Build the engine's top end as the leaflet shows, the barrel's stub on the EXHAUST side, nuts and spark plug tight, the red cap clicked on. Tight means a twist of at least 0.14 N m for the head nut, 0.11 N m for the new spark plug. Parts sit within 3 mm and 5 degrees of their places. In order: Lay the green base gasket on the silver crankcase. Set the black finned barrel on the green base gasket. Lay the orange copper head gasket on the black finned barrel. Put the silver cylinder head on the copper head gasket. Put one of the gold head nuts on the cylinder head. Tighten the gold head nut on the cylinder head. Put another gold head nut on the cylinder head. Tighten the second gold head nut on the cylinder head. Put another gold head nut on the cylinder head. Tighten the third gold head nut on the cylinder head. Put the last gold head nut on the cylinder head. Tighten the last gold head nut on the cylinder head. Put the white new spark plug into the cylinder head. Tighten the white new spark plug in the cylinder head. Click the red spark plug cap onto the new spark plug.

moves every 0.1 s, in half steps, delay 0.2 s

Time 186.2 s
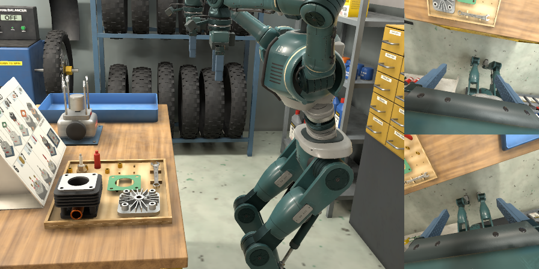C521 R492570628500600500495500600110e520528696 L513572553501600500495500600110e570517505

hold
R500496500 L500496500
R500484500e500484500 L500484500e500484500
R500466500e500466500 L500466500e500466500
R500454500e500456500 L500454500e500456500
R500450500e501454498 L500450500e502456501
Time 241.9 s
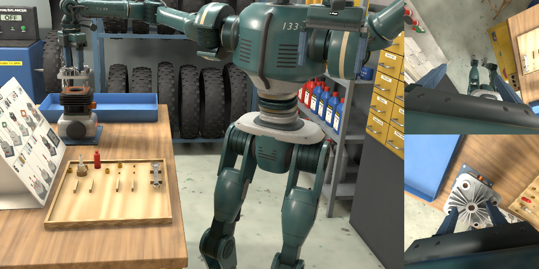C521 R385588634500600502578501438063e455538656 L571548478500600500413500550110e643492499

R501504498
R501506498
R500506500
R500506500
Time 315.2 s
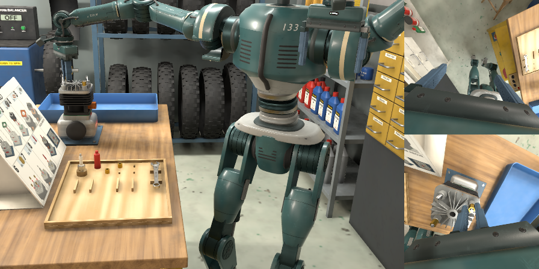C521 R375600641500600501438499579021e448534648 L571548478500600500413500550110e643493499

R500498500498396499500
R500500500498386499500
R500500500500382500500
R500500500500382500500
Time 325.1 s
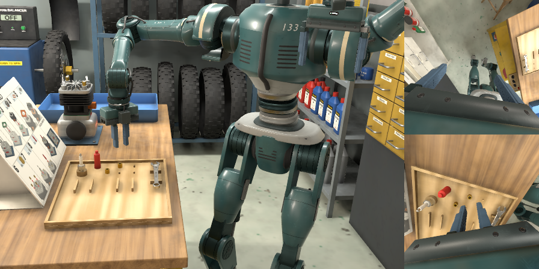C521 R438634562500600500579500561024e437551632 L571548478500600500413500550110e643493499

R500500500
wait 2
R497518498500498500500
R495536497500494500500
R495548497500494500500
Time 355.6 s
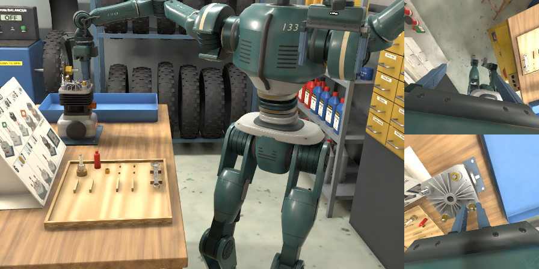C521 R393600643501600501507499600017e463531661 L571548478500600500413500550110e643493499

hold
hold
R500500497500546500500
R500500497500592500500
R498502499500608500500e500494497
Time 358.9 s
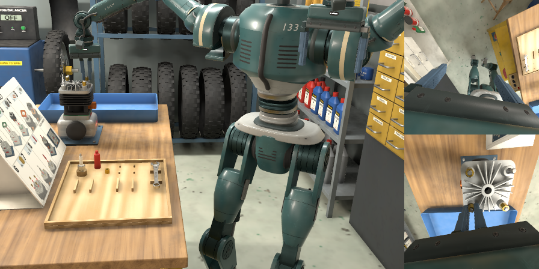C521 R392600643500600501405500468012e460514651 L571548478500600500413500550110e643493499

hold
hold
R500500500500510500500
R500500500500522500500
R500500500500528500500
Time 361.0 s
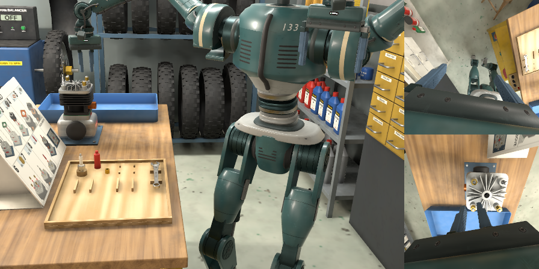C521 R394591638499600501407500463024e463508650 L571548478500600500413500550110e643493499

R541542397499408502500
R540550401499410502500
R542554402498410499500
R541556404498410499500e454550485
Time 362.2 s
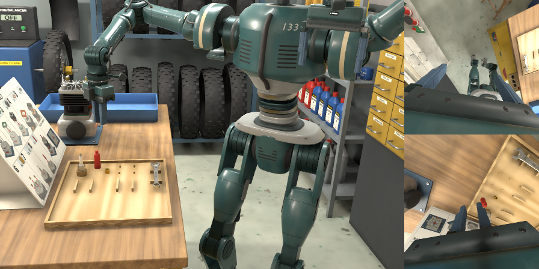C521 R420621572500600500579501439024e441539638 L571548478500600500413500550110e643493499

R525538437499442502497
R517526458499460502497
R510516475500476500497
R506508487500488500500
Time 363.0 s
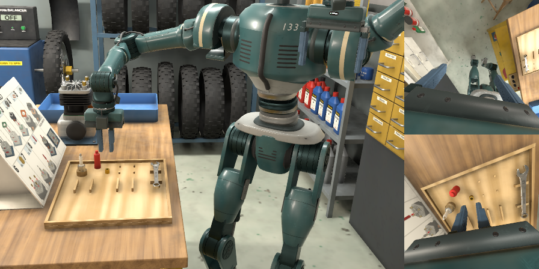C521 R429634551500600500600500503021e436565624 L571548478500600500413500550110e643493499

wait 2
R500520500500496500500
R500538500500494500500
R499550502500494500500
R499552502
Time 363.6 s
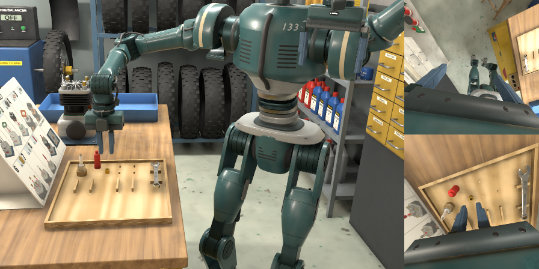C521 R429635551500600500600500504021e436565624 L571548478500600500413500550110e643493499

R500550500500498500500
R500542500
R501530498
R500518500
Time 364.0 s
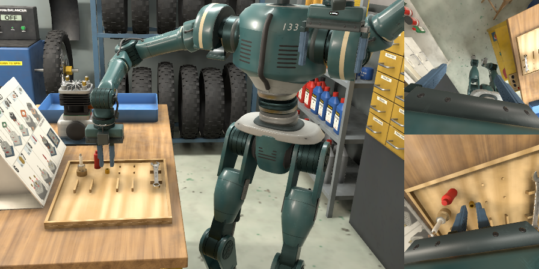C521 R428648551501600500600499508021e437570622 L571548478500600500413500550110e643493499

R500510500
R500506500
hold
R500502500500500500479
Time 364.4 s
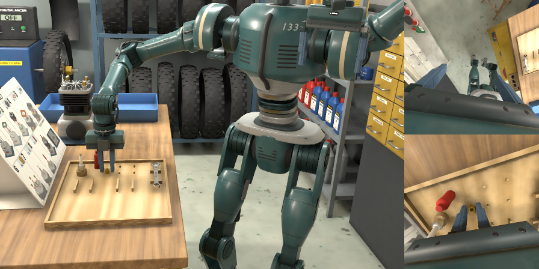C521 R428651551500600500600500508021e438572621 L571548478500600500413500550110e643493499

hold
hold
hold
hold
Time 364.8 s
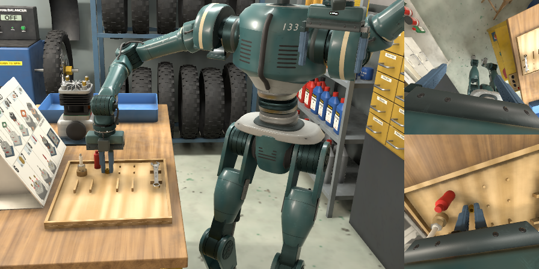C521 R428652551500600500600500508013e438573621 L571548478500600500413500550110e643493499

hold
R500476500
R498450503500498500500
R492426511500494500500
R484414523500486500500
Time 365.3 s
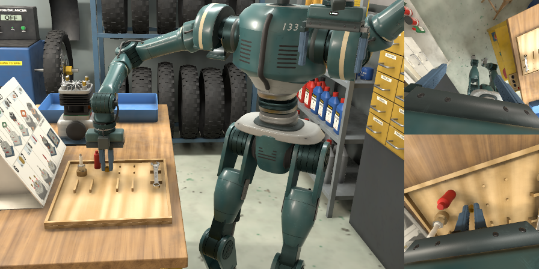C521 R428648551500600500600500508012e438572621 L571548478500600500413500550110e643493499

R468414541500476500500
R457420558500466500500
R449426569500458500500
R445430574500454500500
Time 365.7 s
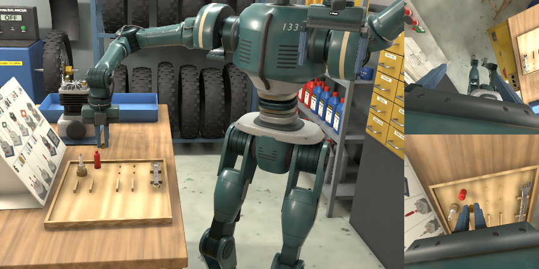C521 R423630558500600500598500522012e437560628 L571548478500600501413500550110e643493499

R443432577500454500500
R443434577500454500500e530426538
R444434576500454500500
R443434577500454500500
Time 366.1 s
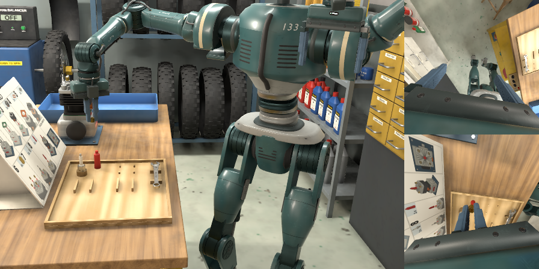C521 R412615574500600500585500553012e441539638 L571548478500600501413500550110e643493499

R442434579503452500500
R440436578502452501500
R441444581500450500500
R437452586500450500500
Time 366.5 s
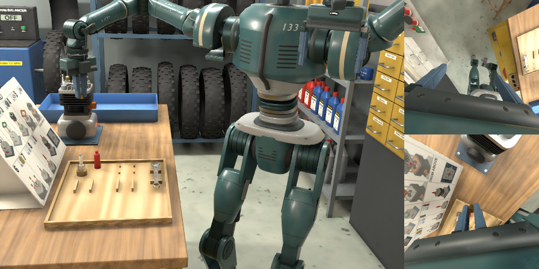C521 R400600591500600500562499579012e447528644 L571548478500600500413500550110e643493499

R435464589502450501500
R436476587502452501500
R443490575502460501500
R454498558502468501500
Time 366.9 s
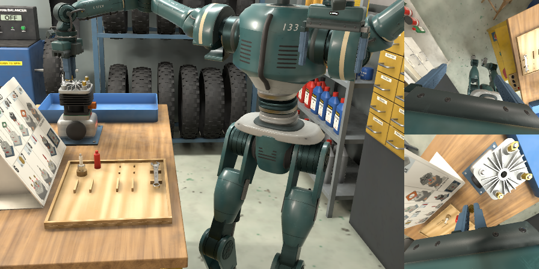C521 R386590610501600500530499596012e450525647 L571548478500600500413500550110e643493499

R470502540502478501500
R482504526502486501500
R490502515502492501500
R495502507
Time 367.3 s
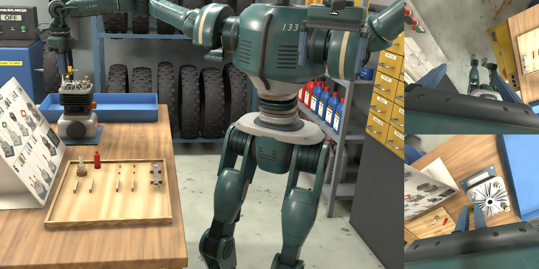C521 R378589622500600501509499600012e448528646 L571548478500600500413500550110e643493499

hold
R498500499
hold
R500500500
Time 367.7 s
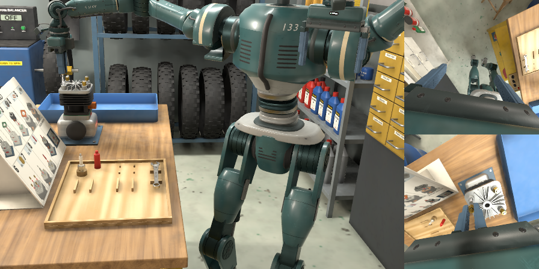C521 R377590623500600502507498600012e448529645 L571548478500600500413500550110e643493499

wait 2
R500500500
R500504500
R500506500
R500508500
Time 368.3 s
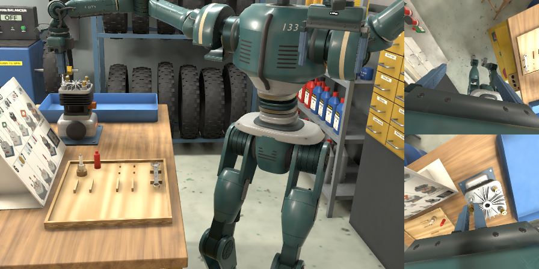C521 R377590623500600502507498600012e448529645 L571548478500600500413500550110e643493499

R500508500
R498508499
R498508499
R499510502
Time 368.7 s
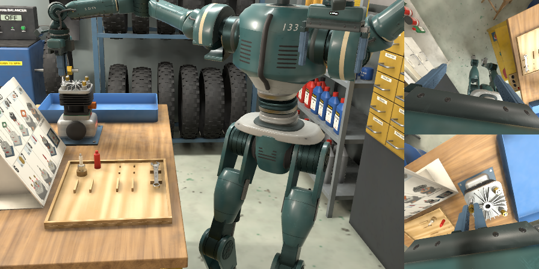C521 R377591623500600502507498600012e448529645 L571548478500600500413500550110e643493499

R502510501
R500510500
R500510500
R500510500
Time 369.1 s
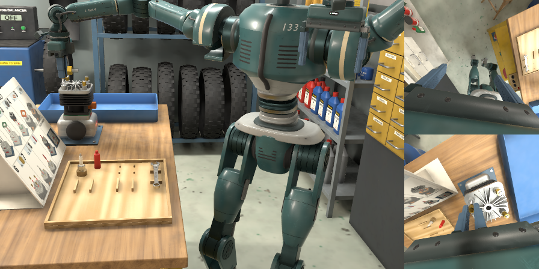C521 R377594623500600502507498600012e447530645 L571548478500600500413500550110e643493499

R500510500
R500510500
R500510500
R500510500
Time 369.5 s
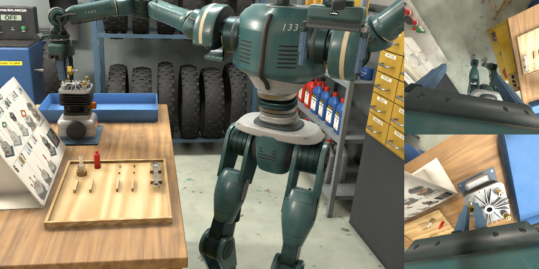C521 R377596623500600502507498600012e447530645 L571548478500600500413500550110e643493499

R500510500
R500510500
R500512500
R500512500
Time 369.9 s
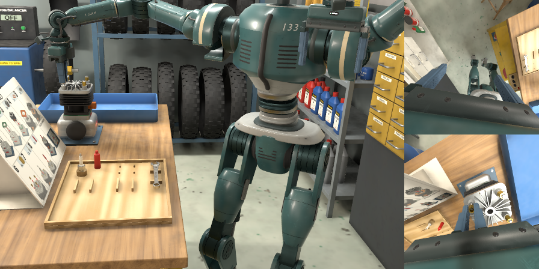C521 R377598623500600502507498600012e447531645 L571548478500600500413500550110e643493499

R500500500
hold
hold
hold
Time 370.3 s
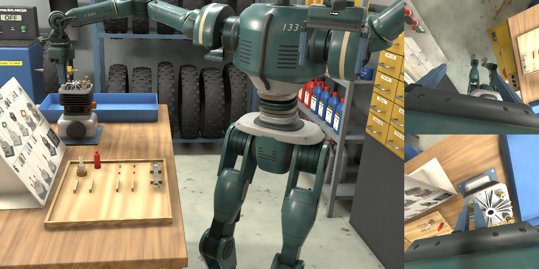C521 R376599623500600501507499600012e447531645 L571548478500600500413500550110e643493499

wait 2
R502502501500546500500
R502502501500592500500
R502502501501610498500
R502504501501612498500
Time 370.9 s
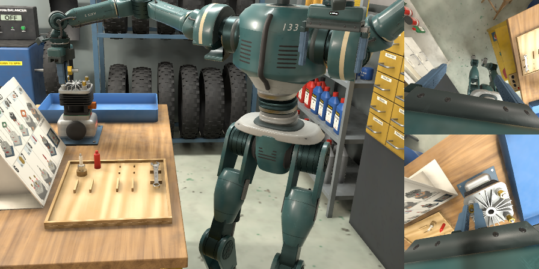C521 R376599623500600501520499598012e447531645 L571548478500600500413500550110e643493499

R502504501500612500500
R502504501502610501500
R502504501503610500500
R502504501501612498500
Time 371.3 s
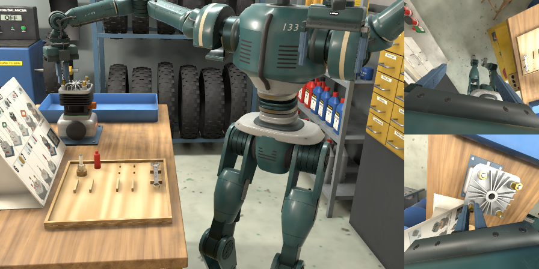C521 R376599623500600501586500551012e447529644 L571548478500600500413500550110e643493499

R502504501501612498500
R502504501501612498500
R502504501501612498500e500496497
R502504501503610500500
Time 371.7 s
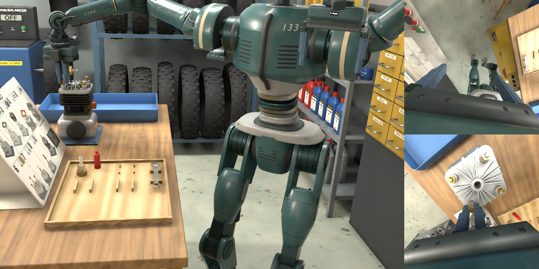C521 R377599623500600501598500481012e447527643 L571548478500600500413500550110e643493499

R502504501503610500500
R502504501501612498500
R502504501501612498500
R502504501503612500500
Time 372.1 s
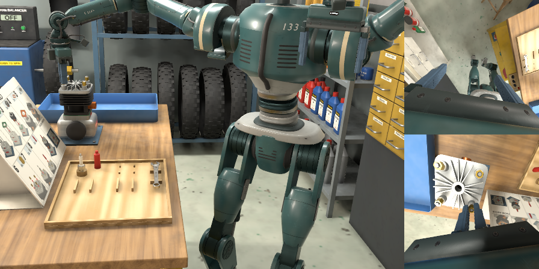C521 R377599623500600501543501410012e446525642 L571548478500600500413500550110e643493499

R502504501503612500500
R502504501501612498500
R500504503501612498500
R502504504501612498500
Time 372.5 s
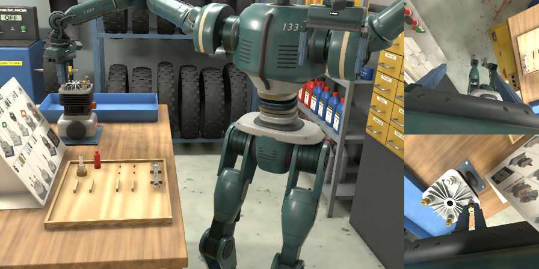C521 R377599623500600501461501408012e446522640 L571548478500600500413500550110e643493499

R502504504503612500500
R502506504503612500500
R502506504501612498500e498492486
R501506506501612498500
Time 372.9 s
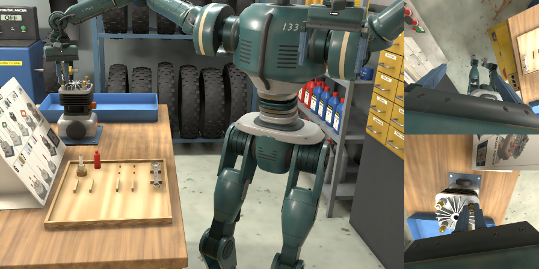C521 R376599623500600501410500457012e446518637 L571548478500600501413500550110e643493499

R501506506501610498500
R501506506501600498510
R501506506501542498500
R500502503501476498500
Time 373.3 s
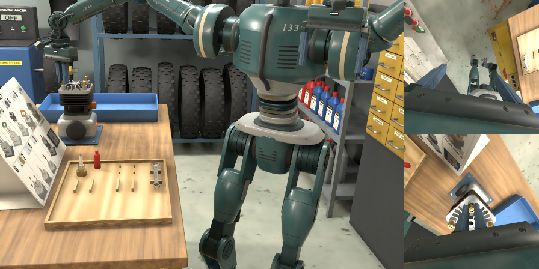C521 R376599622499600500408499538012e445516633 L571548478500600501413500550110e643493499

R501498498500424500500
R501498498500396500500
R501500498500384500500
R500500500498384499500
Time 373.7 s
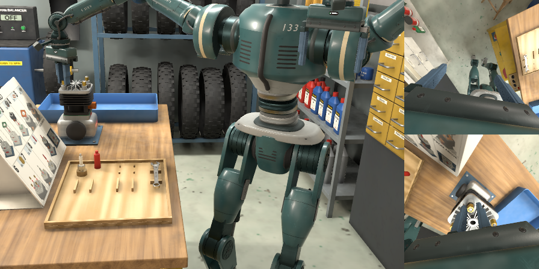C521 R377599623500600501409499542022e445516633 L571548478500600500413500550110e643493499

R500500500498384499500
R500500500500382500500
R500500500500382500500
R500500500500384500500
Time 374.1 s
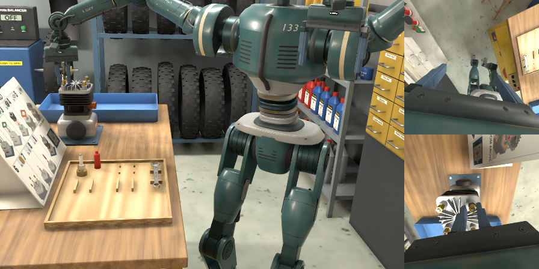C521 R377599623500600501409501459022e446519637 L571548478500600500413500550110e643493499

R500500500498384499500
R500500500498382499500
R500500500497382500500
R500500500499384502500
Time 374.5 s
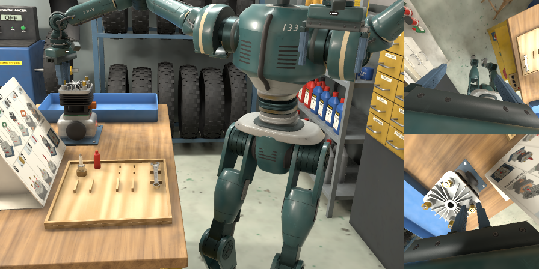C521 R377599623501600501474501404022e446523640 L571548478500600500413500550110e643493499

R500500500500384500500
R498500499500384500500
R498500499498382499500
R500500500498382499500
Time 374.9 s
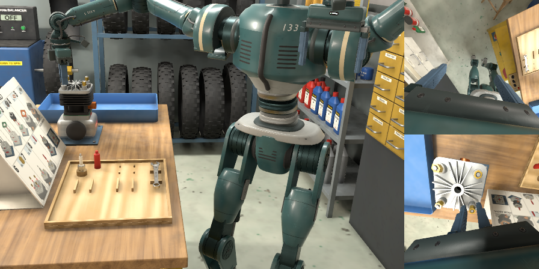C521 R377599623500600501557501418022e446525642 L571548478500600500413500550110e643493499

R500498500500384500500
R500500500500384500500
R500500500498382499500
R500500500498382499500
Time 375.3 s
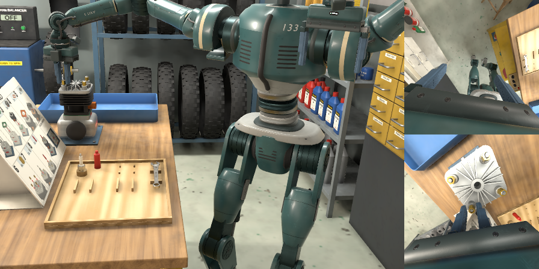C521 R377599623500600501600500491022e447527643 L571548478500600500413500550110e643493499

R500500500500384500500
R501500498500384500500
R500500497498382499500
R500500500498392499478
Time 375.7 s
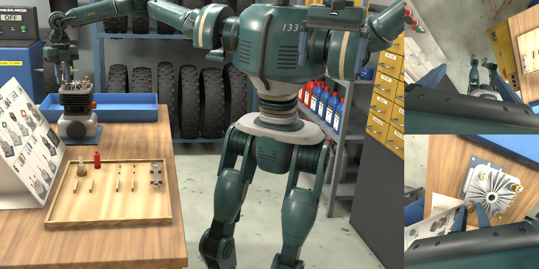C521 R377599623500600502570499571022e447529644 L571548478500600500413500550110e643493499

R500500500500430500500
R500500500500472500500
hold
hold
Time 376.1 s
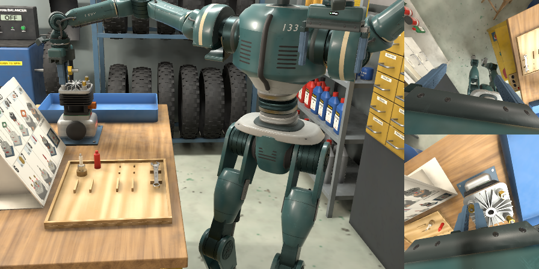C521 R377599623500600501505499600013e447530644 L571548478500600500413500550110e643493499

R500498500500500500500
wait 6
R500498500500546500500e499504502
R500498500500594500500
R500498500502612501500
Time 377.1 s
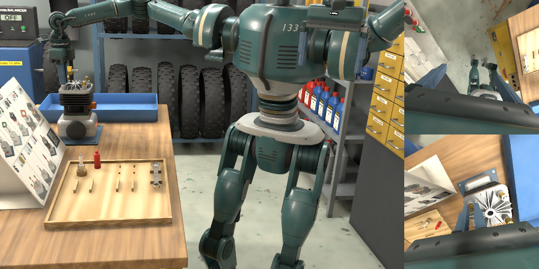C521 R377599623500600501502499600012e447530644 L571548478500600500413500550110e643493499

R500498503502612501500
R500498503502612501500
R500498503502614501500
R500498503502612501500
